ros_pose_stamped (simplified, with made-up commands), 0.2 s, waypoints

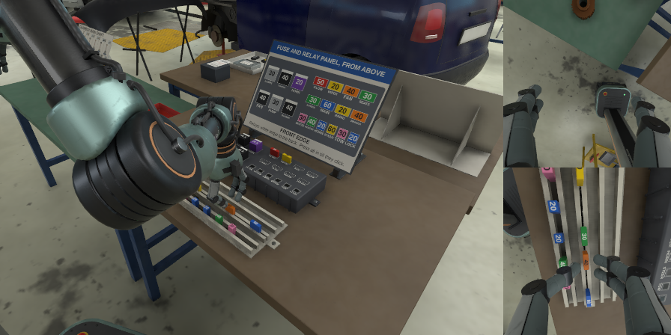R 317 -410 924, 9 -4 -99, 89 -44 10, 18, tips 0 -18 145, 12 17 146, -12 17 147. L 514 360 1084, 0 0 -100, 0 -100 0, 126, tips 0 75 145, 12 -74 147, -12 -74 147. Base. Camera -226 -625 1442, 78 23 -59, 29 -96 1
right_pose: {position: {x: 0.3173, y: -0.4101, z: 0.9241}, orientation: {x: 0.848, y: 0.528, z: 0.029, w: 0.042}}
right_gripper: {position: 0.0180}
right_thumb: {thumb_x: 0.0000, thumb_y: -0.0179, thumb_z: 0.1449}
right_index: {index_x: 0.0115, index_y: 0.0171, index_z: 0.1464}
right_middle: {middle_x: -0.0115, middle_y: 0.0172, middle_z: 0.1467}
left_pose: {position: {x: 0.5140, y: 0.3599, z: 1.0841}, orientation: {x: 1.000, y: 0.000, z: -0.001, w: 0.000}}
left_gripper: {position: 0.1261}
left_thumb: {thumb_x: 0.0000, thumb_y: 0.0751, thumb_z: 0.1454}
left_index: {index_x: 0.0115, index_y: -0.0741, index_z: 0.1465}
left_middle: {middle_x: -0.0115, middle_y: -0.0741, middle_z: 0.1465}
base: {forward: 0.0000, left: 0.0000, turn_left: 0.000}

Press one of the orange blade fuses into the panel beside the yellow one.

right_pose: {position: {x: 0.3182, y: -0.4103, z: 0.9112}, orientation: {x: 0.846, y: 0.532, z: 0.029, w: 0.042}}
right_gripper: {position: 0.0178}
right_thumb: {thumb_x: 0.0000, thumb_y: -0.0174, thumb_z: 0.1450}
right_index: {index_x: 0.0115, index_y: 0.0166, index_z: 0.1465}
right_middle: {middle_x: -0.0115, middle_y: 0.0167, middle_z: 0.1468}
left_pose: {position: {x: 0.5141, y: 0.3600, z: 1.0839}, orientation: {x: 1.000, y: 0.000, z: -0.001, w: 0.000}}
base: {forward: -0.0001, left: -0.0001, turn_left: 0.000}
